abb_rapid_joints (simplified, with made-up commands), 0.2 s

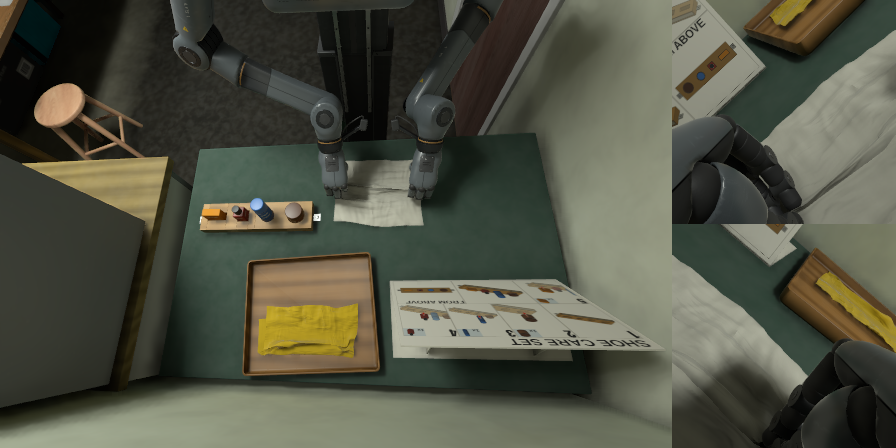R joints -1 31 -78 102 -34 -63 87, 296 -13 20, 1 1 -100, 99 11 1, 0, tips 16 35 124, 23 46 123, 6 52 125, -13 47 121. L joints -38 29 -35 110 -33 -34 56, 287 190 17, 1 0 -100, -100 3 -1, 0, tips 18 -40 121, 24 -56 122, 6 -51 124, -13 -51 121. Torso joints 834. Base. Camera 665 101 827, -30 -14 -94, -10 99 -12
T_ROB_R: MoveAbsJ [-0.9,31.4,-77.7,101.7,-34.5,-63.1,87.3], v10, fine, tool0;
T_ROB_R: g_MoveTo 0.0;
T_ROB_R: Set_thumb [15.7,35.5,124.3];
T_ROB_R: Set_index [23.4,46.4,123.4];
T_ROB_R: Set_middle [5.6,52.4,125.5];
T_ROB_R: Set_ring [-12.6,47.5,120.6];
T_ROB_L: MoveAbsJ [-38.1,29.3,-35.3,109.9,-32.8,-34.2,55.7], v10, fine, tool0;
T_ROB_L: g_MoveTo 0.0;
T_ROB_L: Set_thumb [18.0,-39.6,120.9];
T_ROB_L: Set_index [24.4,-56.3,122.5];
T_ROB_L: Set_middle [5.6,-50.5,124.4];
T_ROB_L: Set_ring [-12.9,-51.2,121.0];
Set_torso [833.7];
Set_base [0.0,0.0,0.0];

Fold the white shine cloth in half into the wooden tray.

T_ROB_R: MoveAbsJ [-0.7,31.5,-78.1,101.9,-34.2,-63.5,87.5], v10, fine, tool0;
T_ROB_R: Set_thumb [19.3,57.7,116.3];
T_ROB_R: Set_index [22.7,37.4,119.5];
T_ROB_R: Set_middle [5.6,44.6,121.5];
T_ROB_R: Set_ring [-12.1,47.3,120.5];
T_ROB_L: MoveAbsJ [-38.2,29.5,-35.4,110.4,-32.6,-34.4,55.6], v10, fine, tool0;
T_ROB_L: Set_thumb [19.0,-49.5,117.8];
T_ROB_L: Set_index [24.4,-52.3,121.4];
T_ROB_L: Set_middle [5.6,-44.1,121.8];
T_ROB_L: Set_ring [-13.0,-50.2,120.9];
Set_torso [832.9];
Set_base [0.2,0.0,0.0];
